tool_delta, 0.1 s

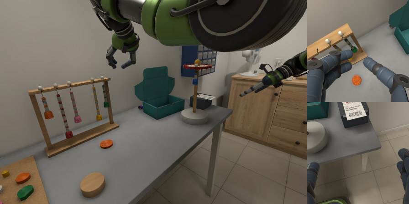R 500 228 729, -40 70 59, 83 0 56, 126, tips 0 -75 146, 12 74 147, -12 74 147. L -139 53 596, -41 70 59, 91 32 25, 18, tips 0 18 145, 12 -17 146, -12 -17 147. Base. Camera 396, -1 35 94, 100 4 0

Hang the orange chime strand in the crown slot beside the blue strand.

R500500500 L479435519508496491501t500500500i500500500m500500500 B500500500
